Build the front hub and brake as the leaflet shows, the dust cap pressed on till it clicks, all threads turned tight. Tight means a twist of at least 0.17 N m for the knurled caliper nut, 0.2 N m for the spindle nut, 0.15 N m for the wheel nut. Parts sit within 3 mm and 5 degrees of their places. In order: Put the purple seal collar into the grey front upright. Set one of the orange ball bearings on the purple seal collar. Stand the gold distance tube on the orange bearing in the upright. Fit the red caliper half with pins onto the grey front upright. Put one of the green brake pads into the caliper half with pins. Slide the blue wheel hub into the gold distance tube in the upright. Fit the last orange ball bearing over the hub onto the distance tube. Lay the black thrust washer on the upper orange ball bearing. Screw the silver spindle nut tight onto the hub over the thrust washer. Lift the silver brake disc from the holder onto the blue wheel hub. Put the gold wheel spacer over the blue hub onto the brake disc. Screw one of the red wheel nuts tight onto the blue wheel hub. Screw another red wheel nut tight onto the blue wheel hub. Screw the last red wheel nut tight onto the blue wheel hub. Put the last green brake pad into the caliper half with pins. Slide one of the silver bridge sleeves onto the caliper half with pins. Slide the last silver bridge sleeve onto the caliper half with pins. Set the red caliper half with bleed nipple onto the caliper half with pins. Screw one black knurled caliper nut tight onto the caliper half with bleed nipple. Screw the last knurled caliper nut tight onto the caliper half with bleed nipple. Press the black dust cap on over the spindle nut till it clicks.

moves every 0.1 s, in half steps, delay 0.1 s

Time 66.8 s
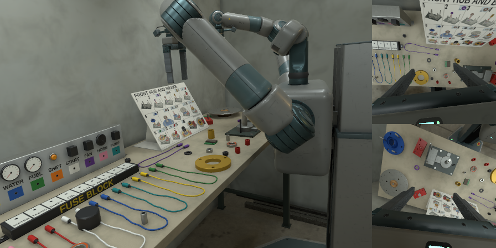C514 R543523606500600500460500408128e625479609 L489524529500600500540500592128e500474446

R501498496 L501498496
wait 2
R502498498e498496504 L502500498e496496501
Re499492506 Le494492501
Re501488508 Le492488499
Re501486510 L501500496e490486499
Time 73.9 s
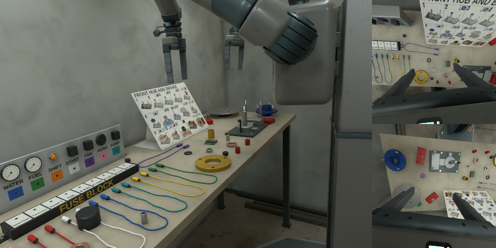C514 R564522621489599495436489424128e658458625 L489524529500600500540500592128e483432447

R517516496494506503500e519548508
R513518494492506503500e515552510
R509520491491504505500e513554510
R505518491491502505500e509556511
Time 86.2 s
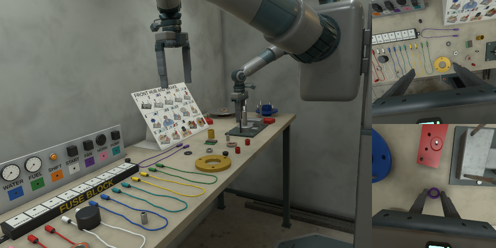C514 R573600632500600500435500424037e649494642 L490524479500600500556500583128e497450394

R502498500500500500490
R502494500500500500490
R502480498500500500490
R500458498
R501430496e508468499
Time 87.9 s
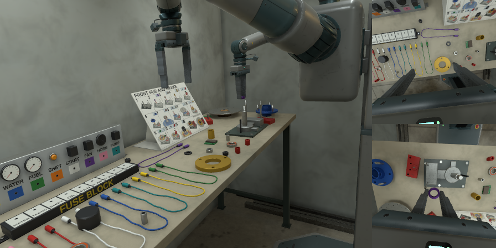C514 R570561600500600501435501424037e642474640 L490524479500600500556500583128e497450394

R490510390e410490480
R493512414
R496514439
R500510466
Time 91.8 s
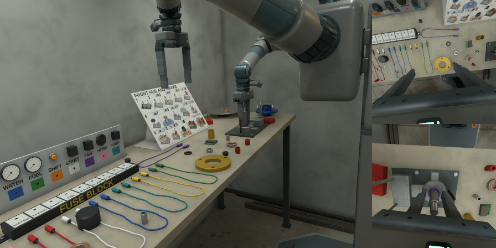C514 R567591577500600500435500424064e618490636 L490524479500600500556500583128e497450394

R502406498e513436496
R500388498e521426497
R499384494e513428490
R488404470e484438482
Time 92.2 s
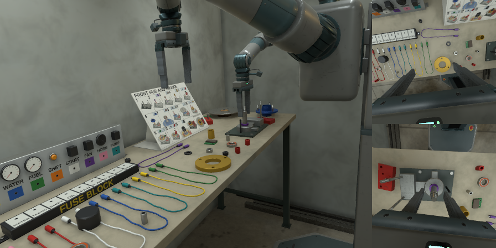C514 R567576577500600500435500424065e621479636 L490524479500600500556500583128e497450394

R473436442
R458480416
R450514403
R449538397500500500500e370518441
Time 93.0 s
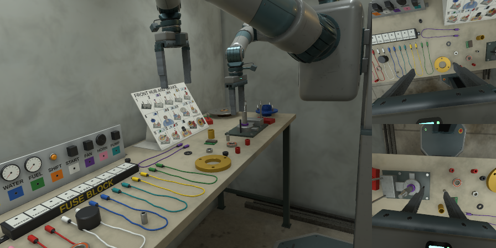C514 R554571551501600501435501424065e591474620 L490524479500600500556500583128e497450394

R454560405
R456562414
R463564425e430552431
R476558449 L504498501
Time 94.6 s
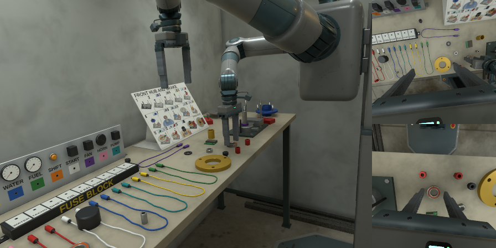C514 R542597527500600500435500424065e567496600 L490524479500600500556500583128e497450394

hold
hold
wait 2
R502498500500500500460
R502498500500500500460
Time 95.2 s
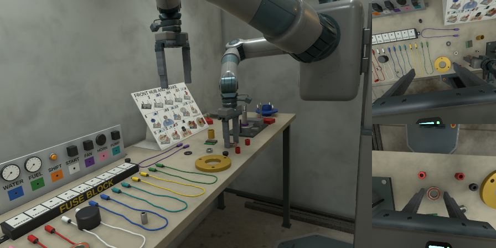C514 R542600527500600500435500424065e567497600 L490524479500600500556500583128e497450394

R502498500500500500460
R502498500500500500490
R502488500500500500490
R502470500500500500490
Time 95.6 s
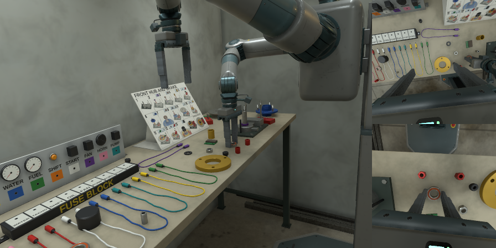C514 R542600527500600500435500424046e567497600 L490524479500600500556500583128e497450394

R504440501
R506412503
R516398520e525424523
R528402550e550422549
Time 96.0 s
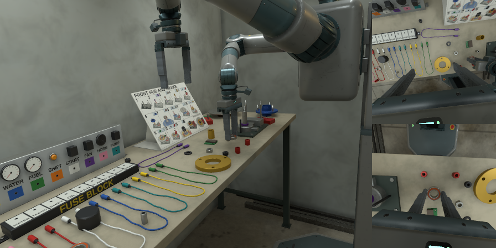C514 R542589527500600500435500424046e568491601 L490524479500600500556500583128e497450394

R543416578e576432572
R554432596e592448582
R559442604e604456584
R559448608e613462581
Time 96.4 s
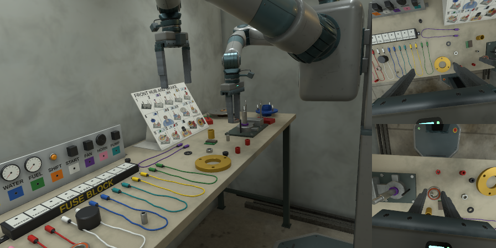C514 R549575541500600500435500424046e579479612 L490524479500600500556500583128e497450394

R559448608e619466576
R559448606e626470570
R559454604e627478562
R557464604e626488554
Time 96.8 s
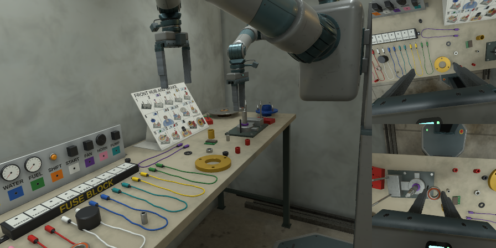C514 R559566560500600500435500424046e600472626 L490524479500600500556500583128e497450394

R549482591e606500542
R538500569e579510530
R525510541
R512508520
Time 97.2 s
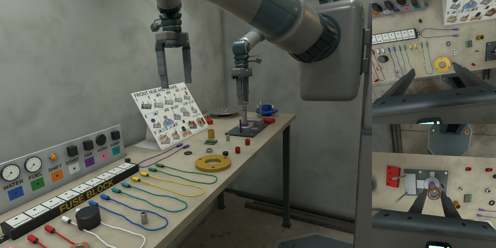C514 R566563574500600500435500424046e621471635 L490524479500600500556500583128e497450394

hold
R502498500
hold
hold
hold
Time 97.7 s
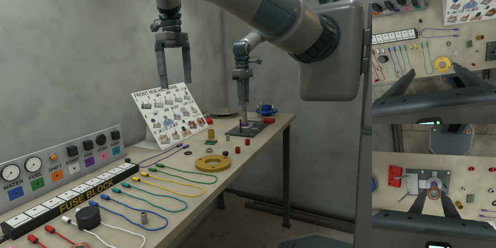C514 R568564577500600500435500424046e623472636 L490524479500600500556500583128e497450394

R502508500
R502516500
R502524500
R502528500500500502500
R502540500
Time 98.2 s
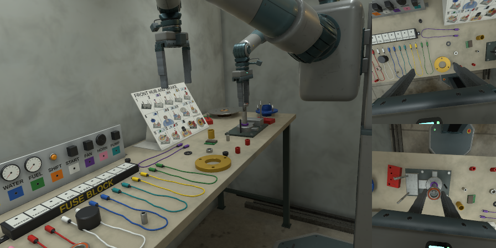C514 R568566577500600500435500424046e623474636 L490524479500600500556500583128e497450394

R502552498
R502560498e484536502
R502562498e482536500
R502562500
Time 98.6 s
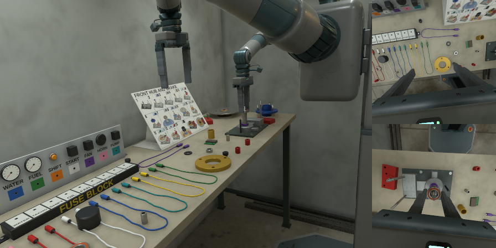C514 R568574577500600500435500424046e621480636 L490524479500600500556500583128e497450394

R502560500
R502550500
R502536500
R502520498
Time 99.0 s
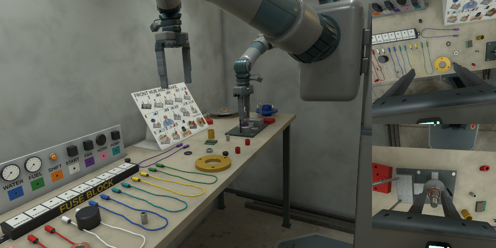C514 R568585577500600500435500424046e619486637 L490524479500600500556500583128e497450394

hold
hold
hold
R502500500500500500511
hold
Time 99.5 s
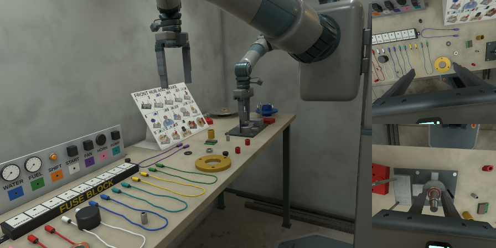C514 R568589577500600500435500424046e618488637 L490524479500600500556500583128e497450394

hold
hold
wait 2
R502478500
R502454500
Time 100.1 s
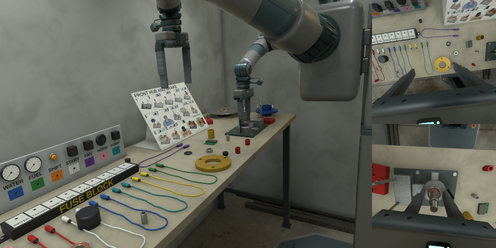C514 R568589577500600500435500424057e618488637 L490524479500600500556500583128e497450394

R500420500e512446498
R500396498e517432496
R493380495e513422492
R479384491e498426484
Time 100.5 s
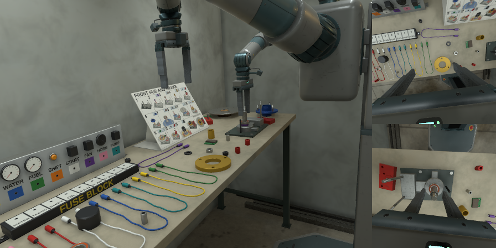C514 R567574577499600500435500424057e621480636 L490524479500600500556500583128e497450394

R444428481
R411480471
R390524462
R384548461e385530455
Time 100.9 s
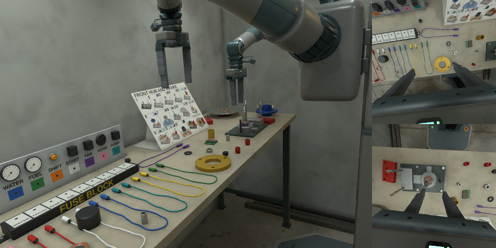C514 R559563574500600500435500424057e615471633 L490524479500600500556500583128e497450394

R388560462e389540452
R394566464e396546448
R399566467
R407564470
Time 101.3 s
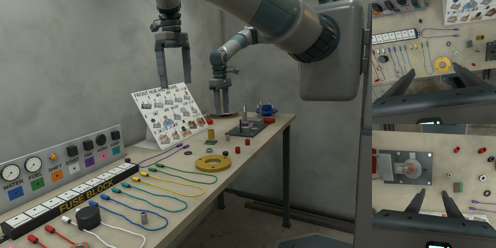C514 R536574566501600500435501424057e595477624 L490524479500600500556500583128e497450394

R424554476
R444540483
R469522492
hold
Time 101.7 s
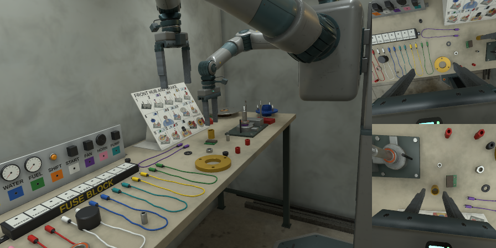C514 R523583562501600500435500424057e583485616 L490524479500600500556500583128e497450394

hold
hold
hold
R502512500500500500494
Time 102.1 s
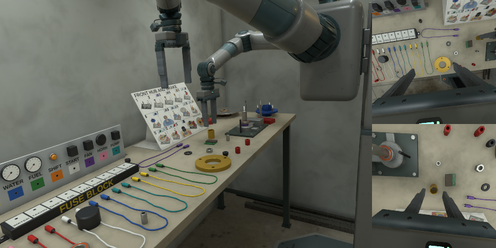C514 R522584562500600500435500424057e581486615 L490524479500600500556500583128e497450394

R504528501
R504546501
R502554502
R502552502
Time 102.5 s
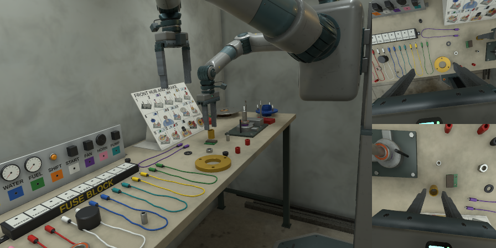C514 R522588562500600500435500424051e581489615 L490524479500600500556500583128e497450394

R502540500
R504524501
hold
hold
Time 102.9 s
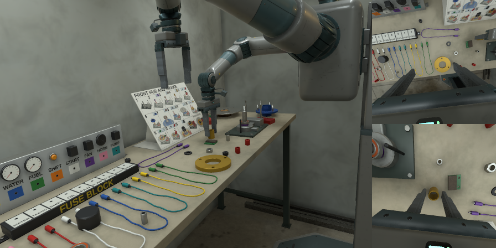C514 R522596562500600500435500424051e580494614 L490524479500600500556500583128e497450394

hold
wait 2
R502498500500500500460
R502498500500500500460
R502498500500500500464
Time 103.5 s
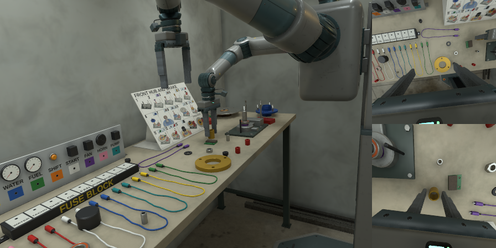C514 R522596562500600500435500424036e580494614 L490524479500600500556500583128e497450394

hold
R502486500
R502466500e504476502
R504436501e506456503
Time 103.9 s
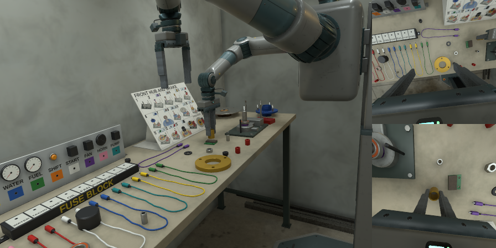C514 R522595562500600500435500424031e580494614 L490524479500600500556500583128e497450394

R510406501e515436508
R531394508
R562400518
R593414528
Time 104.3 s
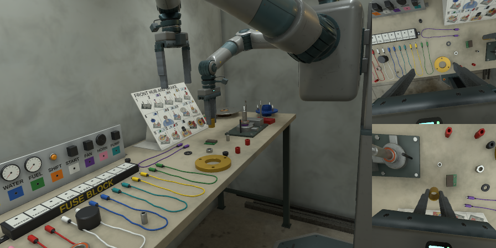C514 R525580563500600500435500424031e583484616 L490524479500600500556500583128e497450394

R613428534
R620436537
R622440538e608460552
R620444537e611464546
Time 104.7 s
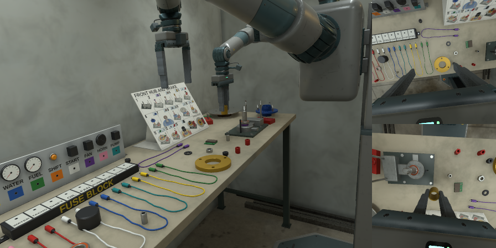C514 R544567569499600500435500424031e599475626 L490524479500600500556500583128e497450394

R619450535e612470540
R603466531e600486535
R582490524e575500526
R553506515
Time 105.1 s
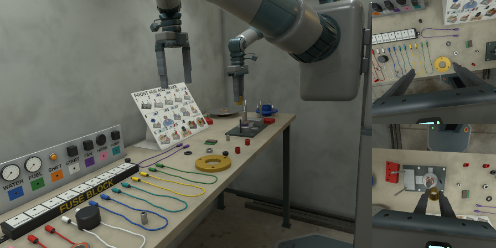C514 R563559575499600500435500424031e619469633 L490524479500600500556500583128e497450394

hold
R510504501
hold
hold
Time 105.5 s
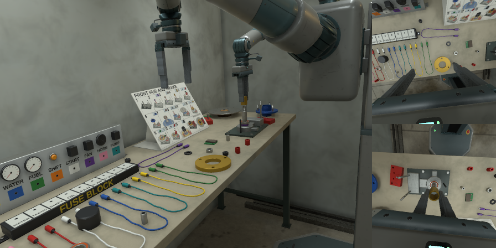C514 R568560577500600500435500424031e624470635 L490524479500600500556500583128e497450394

hold
R502498500
hold
R500506500
R500514500
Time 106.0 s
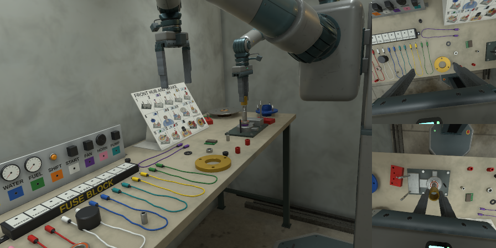C514 R568560577500600500435500424031e624470635 L490524479500600500556500583128e497450394

R502520500
R502524500500500502500
R502534498
R502544498
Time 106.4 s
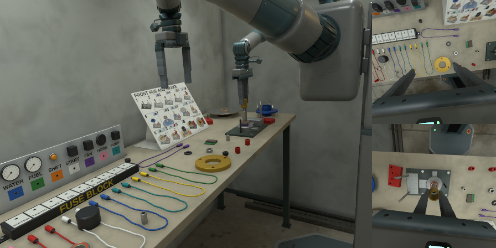C514 R567564577500600500435500424031e624472636 L490524479500600500556500583128e497450394

R502552498e486532502
R502556500e486532502
R502556500
R502552500
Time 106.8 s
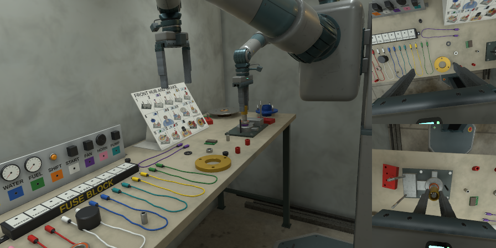C514 R568574577500600500435500424031e622478636 L490524479500600500556500583128e497450394

R502542498
R502530498
R502516500
hold
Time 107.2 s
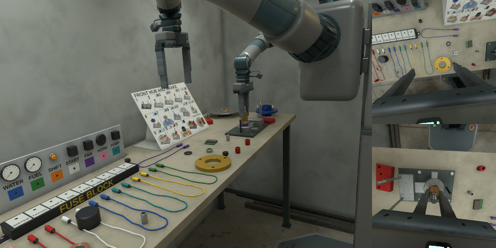C514 R568581577500600500435500424031e620483637 L490524479500600500556500583128e497450394

hold
hold
R502498498500500500512
hold
hold
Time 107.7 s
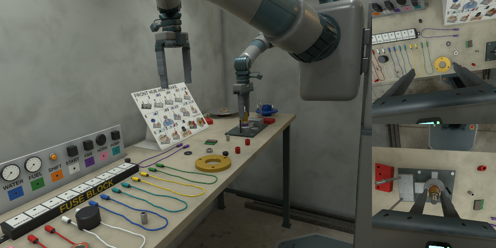C514 R568582577500600500435500424043e620484637 L490524479500600500556500583128e497450394

hold
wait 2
R502478500500500500533
R502454500
R500422500e516448498
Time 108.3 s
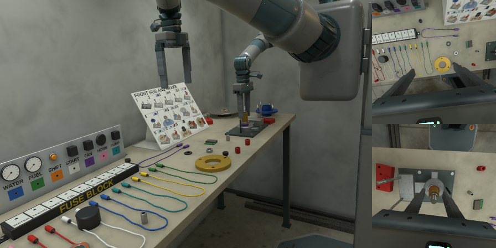C514 R567580577500600500435500424073e620483637 L490524479500600500556500583128e497450394

R497402506500502500500e521436495
R482410532500510500500e529446498
R462436562500520500500e528470502
R445474588498528500500e518492502
